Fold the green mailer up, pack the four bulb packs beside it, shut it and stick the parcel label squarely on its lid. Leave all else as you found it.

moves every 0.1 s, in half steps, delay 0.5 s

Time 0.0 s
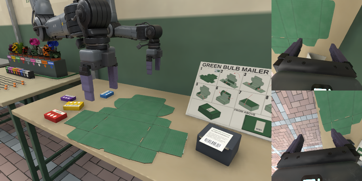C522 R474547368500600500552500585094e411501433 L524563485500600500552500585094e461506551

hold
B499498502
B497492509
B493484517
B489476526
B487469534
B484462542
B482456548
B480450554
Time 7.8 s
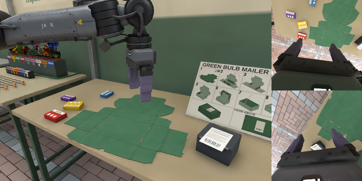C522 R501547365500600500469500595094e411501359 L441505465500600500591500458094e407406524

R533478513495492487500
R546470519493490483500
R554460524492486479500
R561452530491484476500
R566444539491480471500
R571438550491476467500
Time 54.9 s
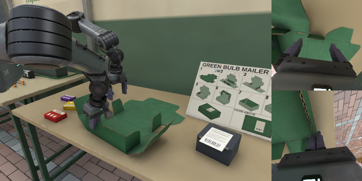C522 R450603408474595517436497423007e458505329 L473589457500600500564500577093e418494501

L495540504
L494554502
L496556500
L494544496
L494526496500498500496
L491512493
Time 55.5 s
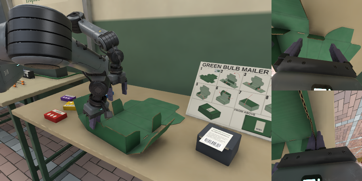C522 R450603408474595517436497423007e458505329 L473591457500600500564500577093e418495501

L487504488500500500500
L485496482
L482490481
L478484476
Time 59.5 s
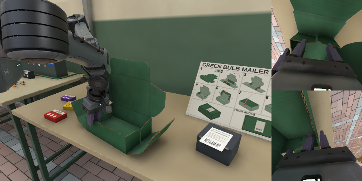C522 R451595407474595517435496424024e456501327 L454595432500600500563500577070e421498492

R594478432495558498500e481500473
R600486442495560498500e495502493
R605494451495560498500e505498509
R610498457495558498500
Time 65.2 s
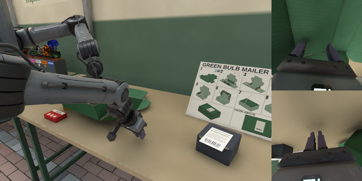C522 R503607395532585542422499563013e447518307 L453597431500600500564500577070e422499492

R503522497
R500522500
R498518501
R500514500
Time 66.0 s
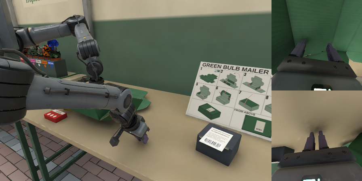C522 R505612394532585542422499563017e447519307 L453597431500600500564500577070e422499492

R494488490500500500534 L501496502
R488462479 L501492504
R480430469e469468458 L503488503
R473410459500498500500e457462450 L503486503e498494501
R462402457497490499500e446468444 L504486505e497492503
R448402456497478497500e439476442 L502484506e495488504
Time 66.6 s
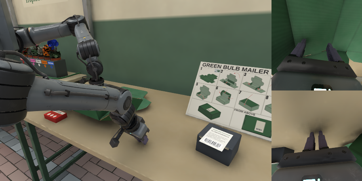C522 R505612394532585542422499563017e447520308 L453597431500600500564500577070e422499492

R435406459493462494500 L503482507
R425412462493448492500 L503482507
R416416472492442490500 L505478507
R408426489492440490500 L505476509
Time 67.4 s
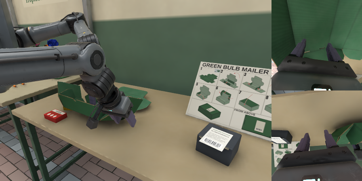C522 R487578379525585546408505540051e426511287 L454591434500600500564500577070e420495494

R408500583492440490500e565458558 L504482516e490480508
R408500583492440490500e571456571 L502482516
R408500583493442492500e573454588 L505484518500498500500
R410502582493442492500e573454605 L504488516
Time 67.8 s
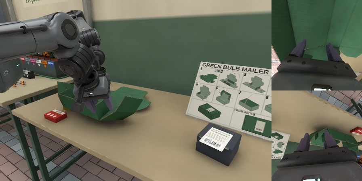C522 R467567383510587548401514495051e423509285 L456585436500600500564500577070e419492496

R413514581493444492500e570460621 L503490514
R421530578495452493500 L501492514
R441558564497472497500 L501494513500498500500
R465576548499492498500 L500494511
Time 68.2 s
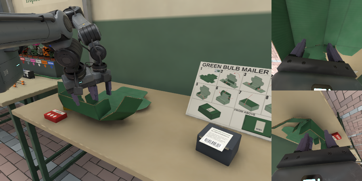C522 R446567401496590543415519451051e438500298 L456581439500600500564500577079e417487498

R482572531 L501496508
R492554518 L503496507
R498528507
R501508502
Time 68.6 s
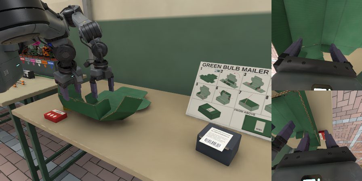C522 R427570419485593533444520420051e453492324 L457579443500600500563500578094e416486500

hold
hold
hold
hold
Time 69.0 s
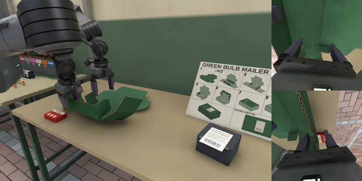C522 R422585427485593532447520418051e460500338 L457577445500600500562500578094e415485501

hold
R503498501 L501500502
hold
R503498501
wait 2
R500500500500500500460
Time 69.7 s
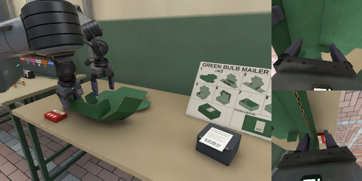C522 R422586427485593532447520418051e460501339 L458577445500600500562500578094e415485501

R500500500500500500460
R500500500500500500460e499494503
Re499494503
R500500500500500500460
R500500500500500500468
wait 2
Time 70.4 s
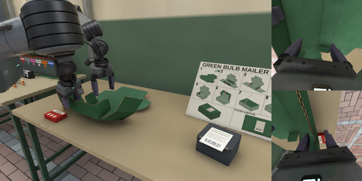C522 R422585427485593532447520418051e460501339 L458577445500600500562500578094e415485502

hold
R504500499
R510502494
R519502488500502500500
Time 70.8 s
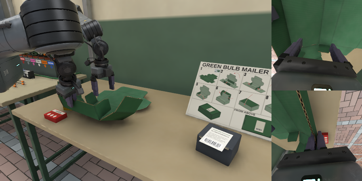C522 R422585427485593532447520418008e460500339 L458577445500600500562500578094e415485502

R530500482500504500500
R537500475500504500500
R542500471500504500500
R550500468500504500500
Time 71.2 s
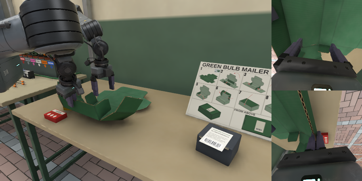C522 R423585427485593532447520418007e460500339 L458577445500600500562500578094e415485502

R553500465498506501500
R554504462e481498456
R552510463497504503500
R549518462495506504500
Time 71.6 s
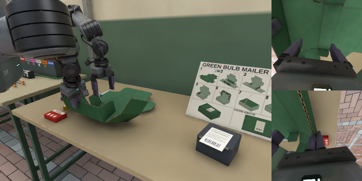C522 R430585423485593533445520419007e458501332 L458577445500600500562500578094e415485502

R546524463493506505500
R540530465492504507500
R533534470490504508500
R525538477488504509500
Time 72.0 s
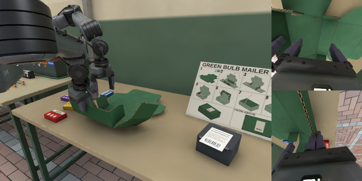C522 R441586415486593533443519420007e454501321 L458577445500600500562500578094e415485502

R519538484488502509500
R512536491488502509500
R505536496488502509500
R503532501490500508500e516506530
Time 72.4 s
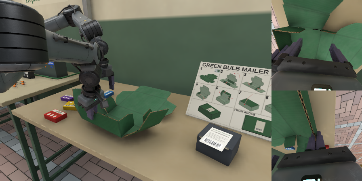C522 R451592407483594528440513421007e452504317 L458577445500600500562500578094e415485502

R501526502494500507500e511506528
R501516502495500504500e508504521
R501510502e505500513
Re502506506
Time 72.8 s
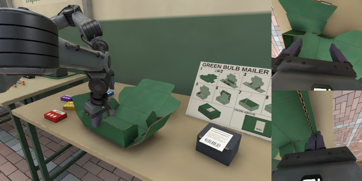C522 R455600404477595520438502421007e455506321 L458577445500600500562500578094e415485502

hold
hold
hold
L506528510
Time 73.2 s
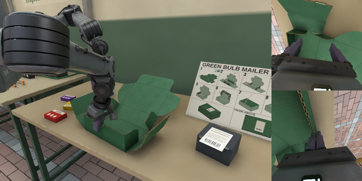C522 R455604404474595516438496421007e457507327 L458577445500600500562500578094e415485502

L510556520500498500500
L514562525
L518552525
L512538519
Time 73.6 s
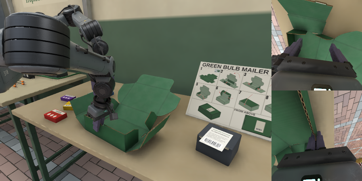C522 R455604404474595516438496421007e457508327 L458577445500600500562500578094e415485502

L505524509500500500496
L497518499
L492514490e503500492
L485504478
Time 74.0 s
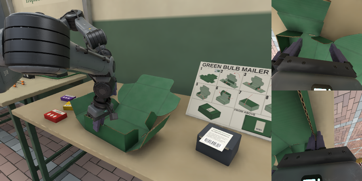C522 R455604404474595516438496421007e457508327 L460588449500600500562501579094e416491503

L478494466
L471494460
L470498460
L471502464
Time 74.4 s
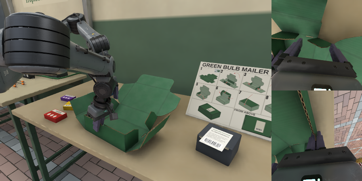C522 R455604404474595516438496421007e457508327 L461594450500600499562501579094e418496503

L474506465
L478510470
L480512476
L485510482
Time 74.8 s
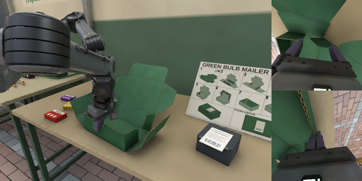C522 R455604404474595516438496421007e457508327 L457593443501600500561499579090e418494500

L489510489498500501492
L493510492
L496512495499500503484
L499512496
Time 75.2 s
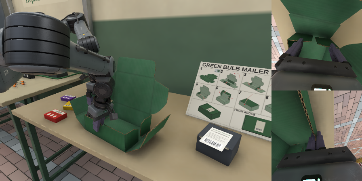C522 R455604404474595516438496421007e457508327 L452594437500600500562500579090e420495497

L500514494498500501481
L504514500
L508514503
hold
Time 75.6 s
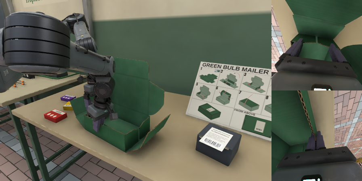C522 R455604404474595516438496421007e457508327 L450595434501600500561499579090e420496496

R498510501498500501517 L508514503
hold
hold
hold
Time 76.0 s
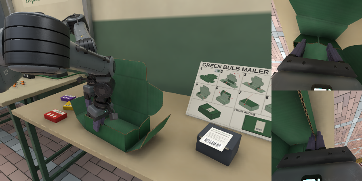C522 R455604404474595516438496421007e457508327 L449595433499600499562502578071e421497495

hold
R500498500
R502494499
R502476499
R502452499
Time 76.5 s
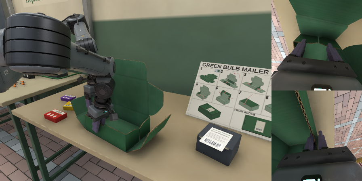C522 R455605404473595515438495421022e458508327 L450595433499600499562501578071e421497495

R508428493500502500500
R519416484500508500540
R548426464498528501540e474466456
R572444447496548500540e470476450
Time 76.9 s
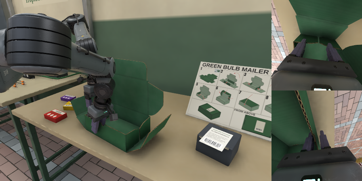C522 R455604404473595515438495421024e458508328 L450595433499600499562501578071e421497495

R584458435495558498540e468490446
R589466436497560497540e471498453
R595474440496560500540e481502469
R599480445495560498532e490500487
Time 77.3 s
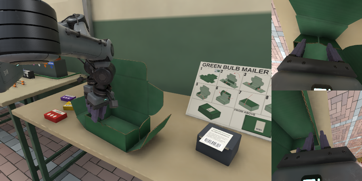C522 R458588402475595517434496425024e455502323 L450595433499600499562501578071e421497495

R604488453495560498500e501500502
R608496458495558498500e510502513
R610500462495558498500e516500524
R610500464494560496500e519498531
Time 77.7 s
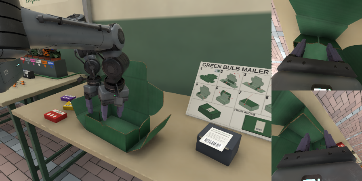C522 R477579388485596523408495461055e448498312 L450595433499600499562501578071e421497495

R610500464494560496500
R608500464495558498500
R597500469497552497500
R580498475496542495500
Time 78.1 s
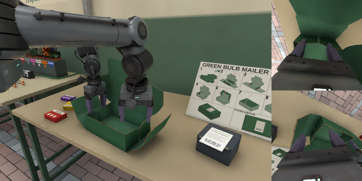C522 R500577377496597524400495506080e448499311 L450595433499600499562501578071e421497495

R546500486497524497500
hold
hold
hold
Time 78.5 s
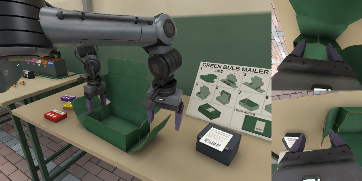C522 R524577369507598520413497549080e453499320 L450595433499600499562501578071e421497495

hold
hold
R508542503
R512584508
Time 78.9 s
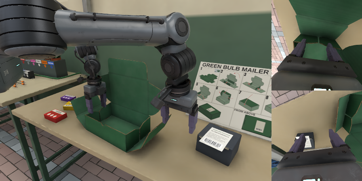C522 R532576367512598517421499562080e456500327 L450595433499600499562501578071e421497495

R502600516
R490586523e505536509
R479540523
R475492523
R471468524
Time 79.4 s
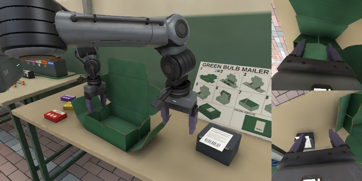C522 R533580367512598517421499561080e457502328 L450595433499600499562501578071e421497495

R467472526
R479482517
hold
hold
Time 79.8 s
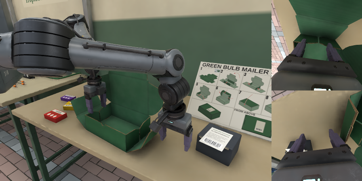C522 R531597372511598517421499561080e458509329 L450595433499600499562501578071e421497495

hold
R479492517
R459484533500500500504
R453484540503500497500
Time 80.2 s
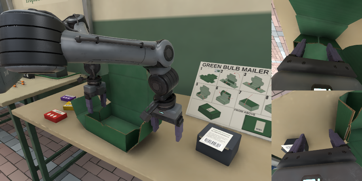C522 R525591376512598517421499561080e456507325 L450595433499600499562501578071e421497495

R451486540505500496508
R454486537507500495500
R460486535509500495500
R461490537509500495500e491496482
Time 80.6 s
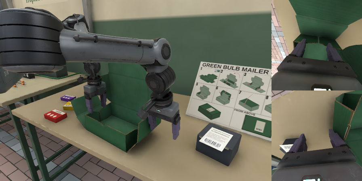C522 R522590379512598517421499561080e456506324 L450595433499600499562501578071e421497495

R459500539507498495500
R459518537509498495500
R460536535510500494492
R465540531512500493500
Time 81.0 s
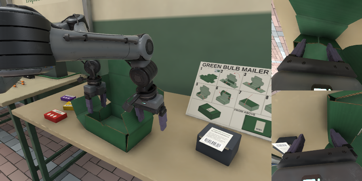C522 R512587387516597521421500561088e454506319 L450595433499600499562501578071e421497495

R474538527512500493474
R480532521510500494500
R483526517509500495472
R501526504508500493500
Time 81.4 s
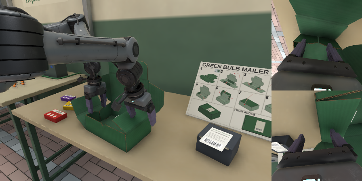C522 R504588395520594527421500561088e452507315 L450595433499600499562501578071e421497495

R518530491510500492483
R522538489510500492500
R514546492510500492490
R506540498e497518497
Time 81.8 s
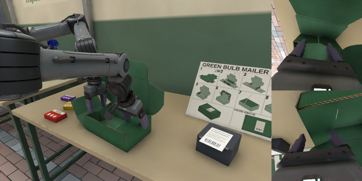C522 R498595401525590534421499561074e450512312 L450595433500600499562501579071e421497495

R501528497501500497479e500508500
R509514495e500504500
R511510489500500500490
R513508489497502499490
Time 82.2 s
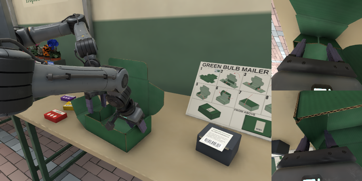C522 R500602400530586541420499561043e448517309 L450595433500600499562501579071e421497495

R516504485497502499500
hold
R513504489
R511512489
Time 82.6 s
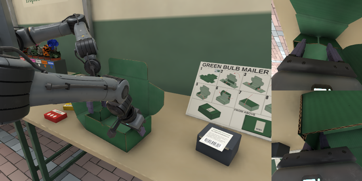C522 R502606399531585543420498560022e448519308 L450595432500600499562501579071e421497495

R511520489
R511530489
R509536490
R506538489497500499503
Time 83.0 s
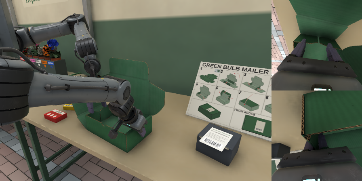C522 R503606399530585544420497560017e447519308 L451595433500600498561501579070e421497495

R506540489
R507540491500500500503
R505540492
hold
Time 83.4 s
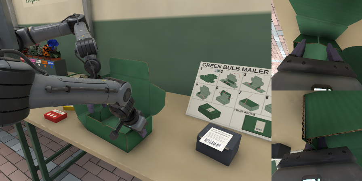C522 R504607398531585543421498561015e447520308 L451595433500600498561501579071e421497495

hold
hold
hold
hold
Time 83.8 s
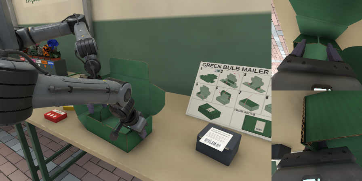C522 R504609398531586541421499561019e448520309 L451595433500600498561501579071e421497495

R506520500 L506514504
R507504502 L514514503
R506494504e499494498 L514514503
R506490504505498496489e495492493 Le503502490
R503492503
hold
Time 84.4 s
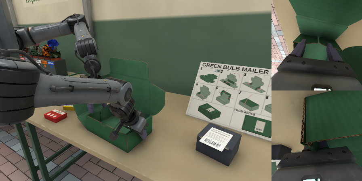C522 R504609398531586540421499561018e448520309 L451595433500600498561501579071e421497495

hold
hold
hold
hold
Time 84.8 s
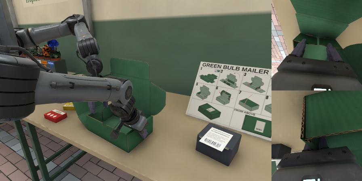C522 R504607398530586541421499561018e449519309 L453595432500600499562501579070e421497493

hold
R498498501503498501510
R504500499503498501504
R509502495
R510508492
R509514490
R505522492
R505530492
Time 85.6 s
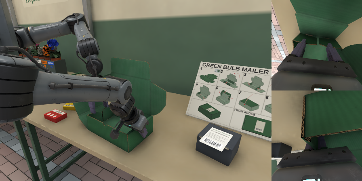C522 R505607398532585541421500562013e448519309 L453595432500600499562501579070e421497493

R505534492
R505536492
R505538492
R505540492
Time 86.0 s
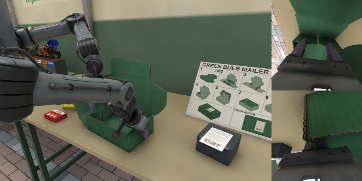C522 R506608398532585542421499561018e448520309 L453595432500600499561501579070e421497493

hold
R506540493
hold
hold
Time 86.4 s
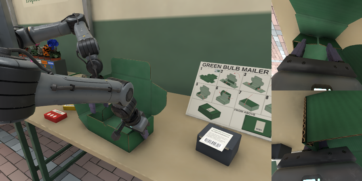C522 R506609398531586541421500561018e449520310 L453595432500600499561501579070e421496493

R506530498
R503520501507498497488
R503518501
hold
